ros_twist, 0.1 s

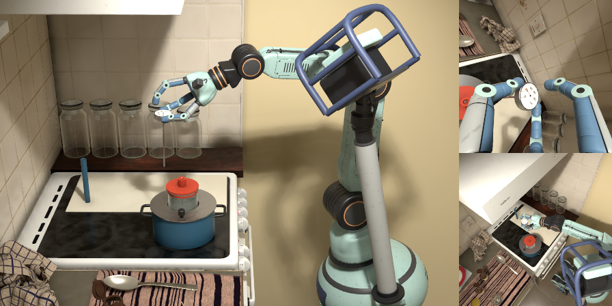R 495 96 1257, 87 17 -46, 39 -81 45, 45, tips 0 -31 147, 22 13 145, -29 19 147. Base. Camera 330 1654 1898, -1 -90 -44, -100 0 0

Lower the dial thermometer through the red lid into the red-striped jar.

twist: {linear: {x: -0.121, y: 0.060, z: -0.002}, angular: {x: -0.01, y: 0.01, z: 0.14}}
gripper: {position: 0.030}
thumb: {thumb_x: 0.000, thumb_y: 0.000, thumb_z: 0.000}
index: {index_x: 0.000, index_y: 0.000, index_z: 0.000}
middle: {middle_x: 0.000, middle_y: 0.000, middle_z: 0.000}
cmd_vel: {linear: {x: 0.000, y: 0.000}, angular: {z: 0.00}}
